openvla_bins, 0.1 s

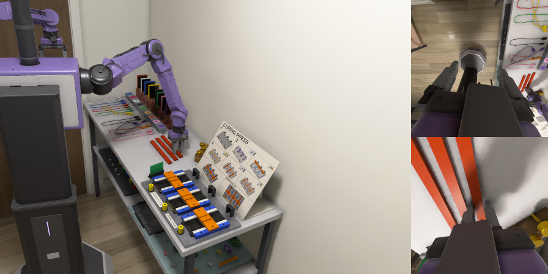R -147 73 1763, -8 87 48, 86 -19 48, 27. L -764 -379 1699, -9 87 48, 94 -8 32, 94. Base. Camera 923, 9 -87 -48

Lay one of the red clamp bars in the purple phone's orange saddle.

128 128 128 128 128 128 72 128 128 128 128 128 128 255 128 128 128
